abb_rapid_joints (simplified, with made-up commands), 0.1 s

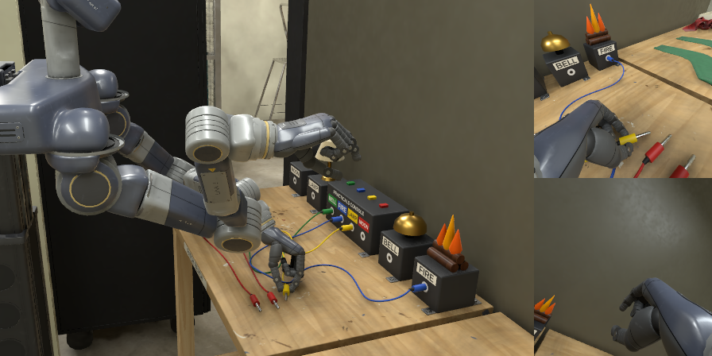R joints -8 68 43 123 5 -106 -39, 502 -321 388, 72 0 -69, 69 0 72, 15, tips 15 26 124, 15 68 125, 6 44 74, -10 40 66, -21 39 60. L joints 31 49 -87 95 37 -52 63, 477 -62 14, -14 -48 -87, -98 22 3, 2, tips 15 -34 124, 16 -59 125, 7 -44 73, -10 -40 64, -21 -39 58. Torso joints 577. Base. Camera 185 -1174 676, 20 92 -33, 98 -21 2
T_ROB_R: MoveAbsJ [-8.1,67.6,43.2,123.2,4.7,-106.2,-39.1], v10, fine, tool0;
T_ROB_R: g_MoveTo 14.6;
T_ROB_R: Set_thumb [14.8,26.3,124.2];
T_ROB_R: Set_index [15.3,68.1,125.5];
T_ROB_R: Set_middle [6.2,43.7,74.4];
T_ROB_R: Set_ring [-9.8,40.0,66.2];
T_ROB_R: Set_little [-21.0,38.7,60.1];
T_ROB_L: MoveAbsJ [30.8,48.7,-86.9,95.0,36.6,-52.2,62.6], v10, fine, tool0;
T_ROB_L: g_MoveTo 1.8;
T_ROB_L: Set_thumb [15.4,-34.5,124.2];
T_ROB_L: Set_index [16.3,-59.0,125.3];
T_ROB_L: Set_middle [6.5,-43.5,72.8];
T_ROB_L: Set_ring [-9.7,-40.5,64.3];
T_ROB_L: Set_little [-21.5,-39.3,58.1];
Set_torso [576.9];
Set_base [0.0,0.0,0.0];

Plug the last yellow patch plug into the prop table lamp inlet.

T_ROB_R: MoveAbsJ [-8.0,67.7,43.2,123.2,4.7,-106.2,-39.1], v10, fine, tool0;
T_ROB_R: g_MoveTo 14.1;
T_ROB_R: Set_thumb [14.7,26.4,124.2];
T_ROB_R: Set_index [15.2,67.7,125.4];
T_ROB_R: Set_middle [5.7,43.0,74.5];
T_ROB_R: Set_ring [-9.9,39.9,66.1];
T_ROB_R: Set_little [-20.7,38.7,60.1];
T_ROB_L: MoveAbsJ [29.8,49.2,-86.1,95.4,36.9,-53.5,63.3], v40, fine, tool0;
T_ROB_L: g_MoveTo 0.0;
T_ROB_L: Set_thumb [17.1,-49.4,118.8];
T_ROB_L: Set_index [18.4,-43.3,119.4];
T_ROB_L: Set_middle [6.5,-43.5,69.9];
T_ROB_L: Set_ring [-9.7,-40.5,61.4];
T_ROB_L: Set_little [-20.8,-39.3,56.8];
